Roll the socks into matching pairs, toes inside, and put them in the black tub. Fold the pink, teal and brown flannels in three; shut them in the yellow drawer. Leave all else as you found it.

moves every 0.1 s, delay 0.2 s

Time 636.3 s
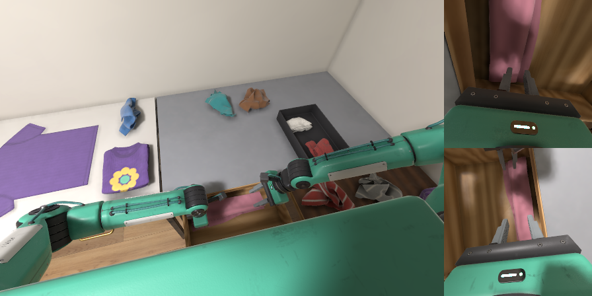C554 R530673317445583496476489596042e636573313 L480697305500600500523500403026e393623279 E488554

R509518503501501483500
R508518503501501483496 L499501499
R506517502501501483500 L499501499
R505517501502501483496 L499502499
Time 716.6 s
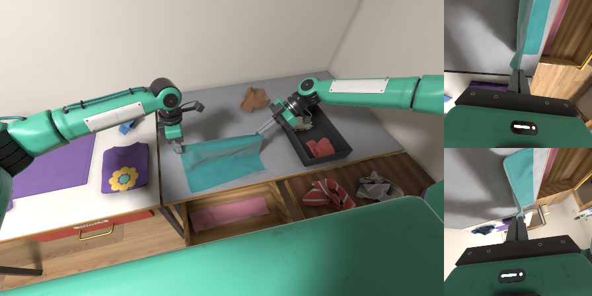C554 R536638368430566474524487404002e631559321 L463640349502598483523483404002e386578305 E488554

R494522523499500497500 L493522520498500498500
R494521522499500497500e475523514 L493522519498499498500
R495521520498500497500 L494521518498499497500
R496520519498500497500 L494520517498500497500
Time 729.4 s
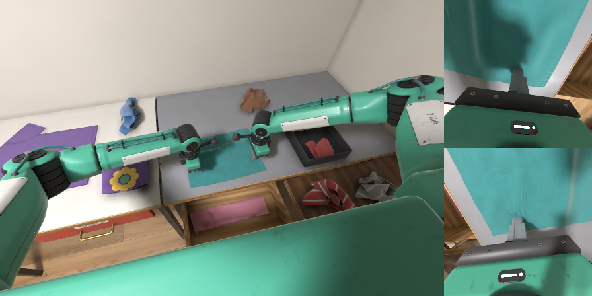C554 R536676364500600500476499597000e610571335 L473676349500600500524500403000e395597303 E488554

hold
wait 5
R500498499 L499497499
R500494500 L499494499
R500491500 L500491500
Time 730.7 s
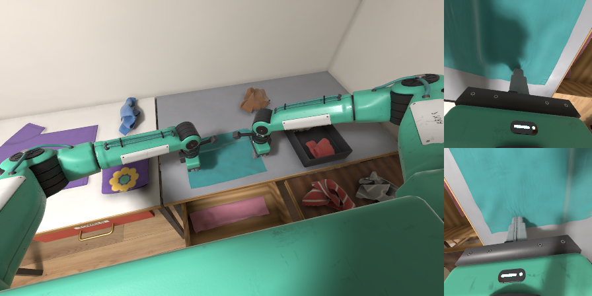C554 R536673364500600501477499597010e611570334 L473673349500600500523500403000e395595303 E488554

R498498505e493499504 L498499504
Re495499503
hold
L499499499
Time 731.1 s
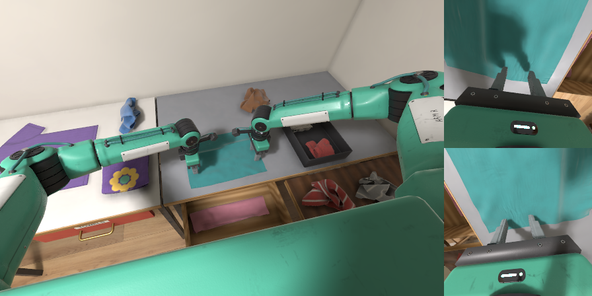C554 R536672366500600500477500597046e610569335 L473672350500600499523499403046e395595303 E488554

R499499499
hold
L500499499500500499500
R499499499
hold
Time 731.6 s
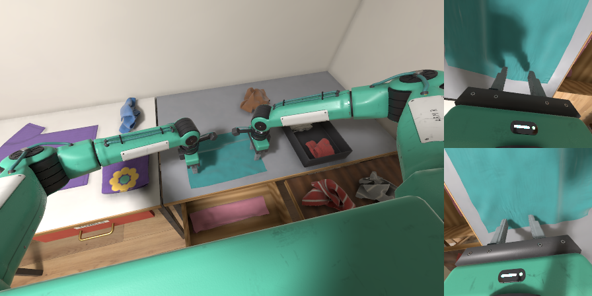C554 R536672367500600500477500597046e610568335 L472672351500600499523499403046e395595303 E488554

hold
hold
R500501497 L499502497
R502504495 L499504494e500499500
R502505495 L499505494
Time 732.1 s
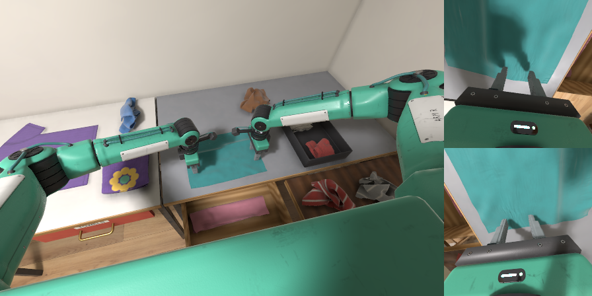C554 R536672367500600500477500597046e610568335 L472672351501600499523499403046e395595303 E488554

R501504497 L500504496
R500505498500500499500 L500505497
R500506498 L500506499
R500506499 L499506499
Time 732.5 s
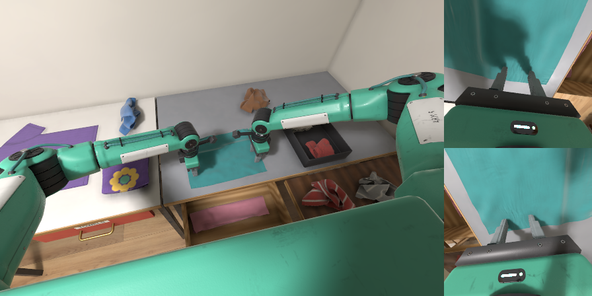C554 R536674366500600500477500597046e610569335 L472674349501600499524499403046e395595303 E488554

R500504499 L499504499
R500504499
hold
R500504499500500500494 L499503499500500500494
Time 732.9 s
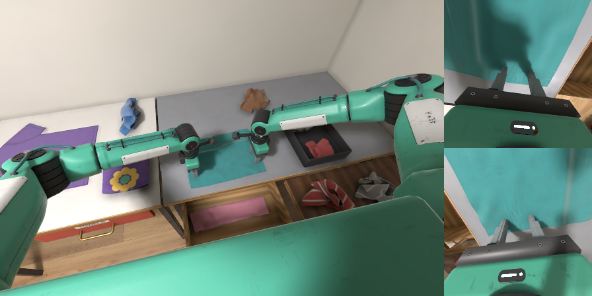C554 R536676366500600500477500597046e609571336 L472676350501600500523499403046e395596303 E488554

hold
hold
hold
R500504499500500500497 L499503499499500500497
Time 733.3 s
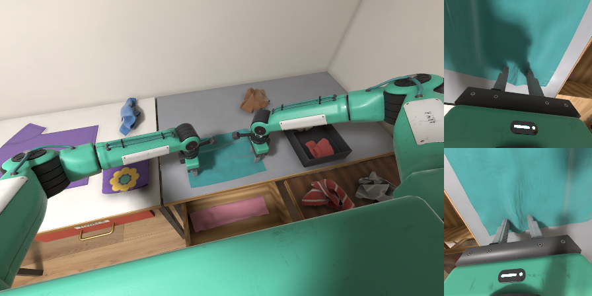C554 R536676366500600500477500597041e609571336 L472676350501600500523500403041e395596303 E488554

L499503499499500500508
R501504499500500500497 L499503498500500500497
hold
hold
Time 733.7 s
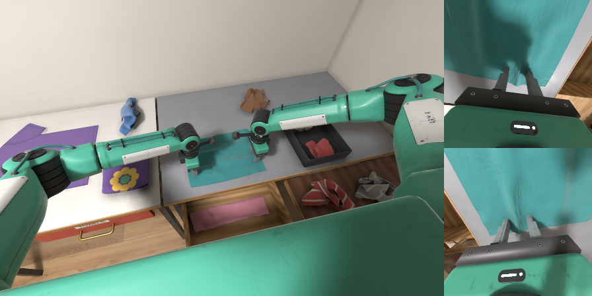C554 R536676366500600500477500597035e609571336 L472676350500600499523499403038e395596303 E488554

L499503499
R500504499500500500496 L499503499499500500497
hold
R500504499500500500496 L499503499500499500496
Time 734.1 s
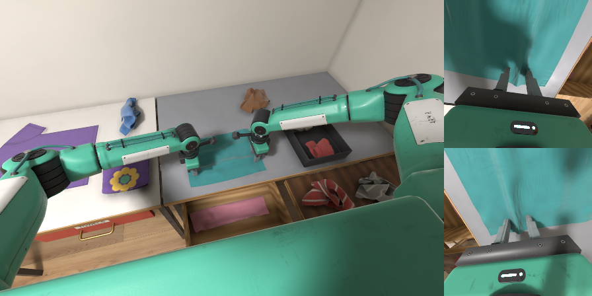C554 R536676366500600500477500597032e609571336 L472676350500600499523499403032e395596303 E488554

hold
hold
R501504498500500500497 L500503498500500500497
L500503498500500500497
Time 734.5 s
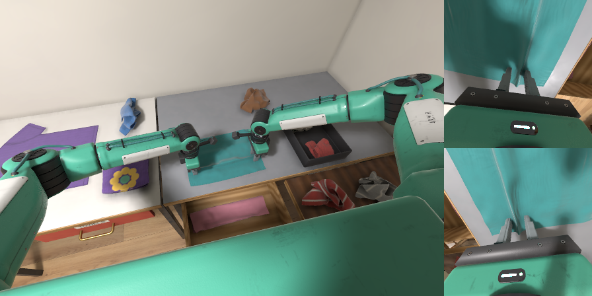C554 R536676366500600500477500597028e609571336 L472676350500600500524500403028e395596303 E488554

hold
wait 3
R500504499500500500495 L499502499500500500495
R501503499
R501503499500500500496 L499502499500500500496
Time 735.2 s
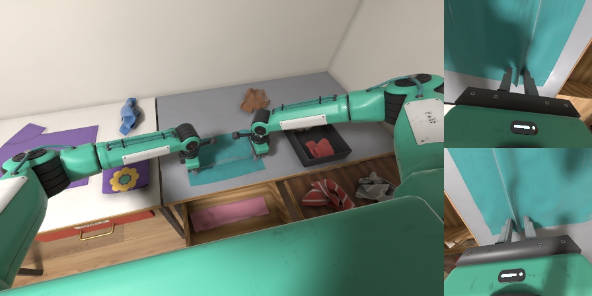C554 R536676366500600500477500597025e609571336 L472676350500600500524500403025e396596303 E488554

R501503499500500500494
R500502499500500500495 L499501499500500500496
R500502499500500500495
L499501499500500500497
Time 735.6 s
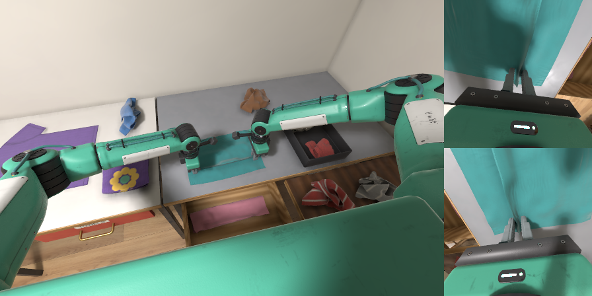C554 R536676366500600500477500597015e609571336 L472676349500600500524500403017e395596303 E488554

R500502498501500500497 L499500499501500500496
L499500499501500500497
R500501499500500500503
R500501499500500500500 L499500499500500500504
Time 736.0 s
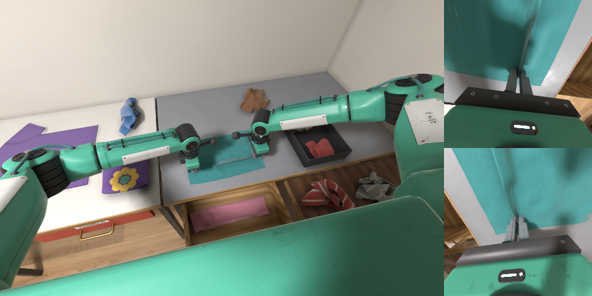C554 R536676366500600500476500597005e609570335 L472676349500600500523500403008e395596303 E488554

R500501499500500500497 L499500499500500500497
L500500499500500500497
R500501499500500500504
L500500499500500500504
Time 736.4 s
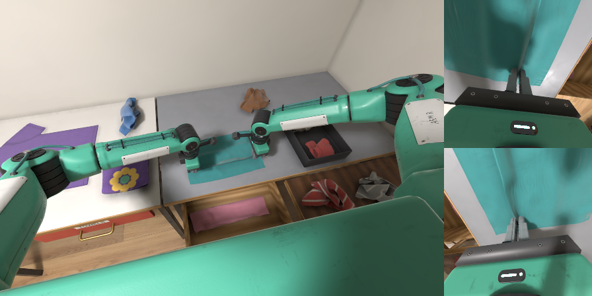C554 R536676366500600501476499597005e609570335 L472676349500600500524500403007e395596303 E488554

R500501499500500500497 L500500499500500500497
hold
hold
R500501499500500500504 L499500499500500500504
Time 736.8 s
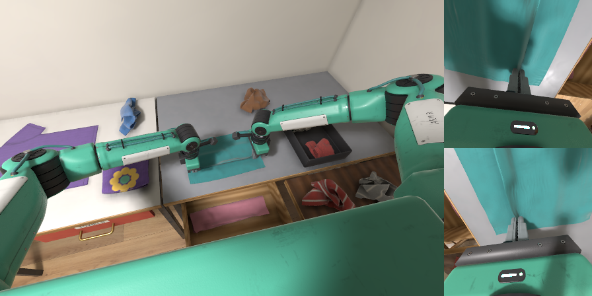C554 R536676366500600501476499597002e610570335 L472676349500600500524500403002e395596303 E488554

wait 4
R500497499 L499496499
R500492499 L499491499
R500487499 L500486499
R500485498 L500485499
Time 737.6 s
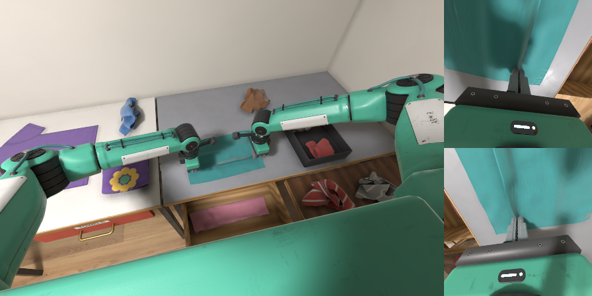C554 R536675365500600500476500597002e610570335 L472675349500600500524500403002e395596303 E488554

R500484498 L499485499
R500484499 L499485499
R500483499 L499483499
R500483499 L499482499
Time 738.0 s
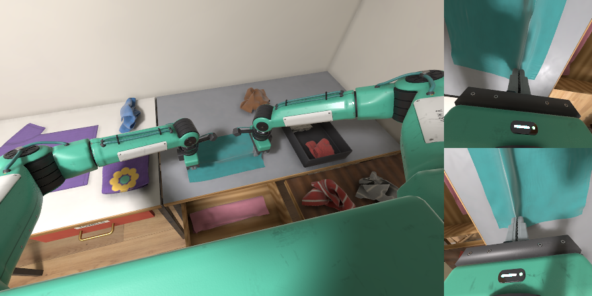C554 R537670365500600500476499597002e612568334 L472670349500600500524500403002e394594303 E488554

R500481498 L499481498
R499480498 L500481498
R499479498 L500479499
R500478498 L499478499
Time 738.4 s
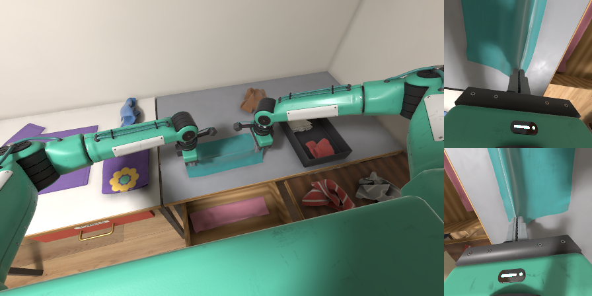C554 R537662365500600501476499597002e614564333 L472661349500600500524500403002e392590304 E488554

R500477498e503487499 L499477498e497487504
R500478497 L500478498
R500485498 L500486498
hold
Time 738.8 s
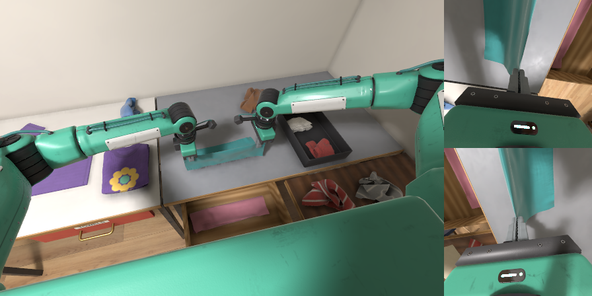C554 R537652365500600501476499597002e616560332 L472652349500600500524500403002e391586305 E488554

L499499499
hold
hold
hold
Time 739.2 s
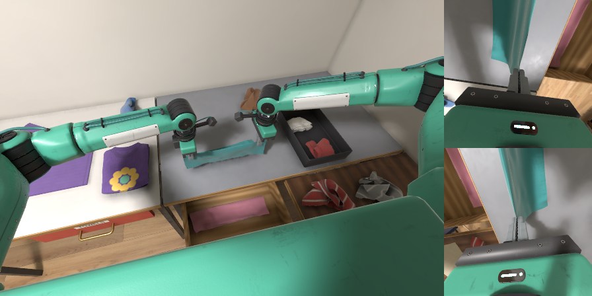C554 R537650365500600500476500597002e617558332 L472650349500600500524500403002e390584305 E488554

L499500499
hold
hold
L499499499
